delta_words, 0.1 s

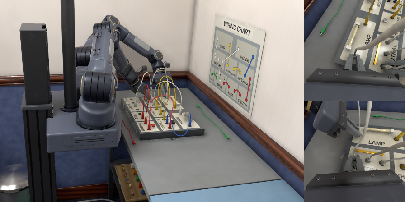R 17 695 1817, 58 74 34, 51 0 -86, 11. L 117 697 1857, 31 81 -50, -86 1 -51, 11. Base. Camera 750, 2 37 93, 100 -6 0

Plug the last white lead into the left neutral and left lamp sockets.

R left 1 down 13 near 1 tipnear 1 tipleft 1 close 11 L left 2 down 13 tipaway 1 tipleft 1 close 11 B500500500
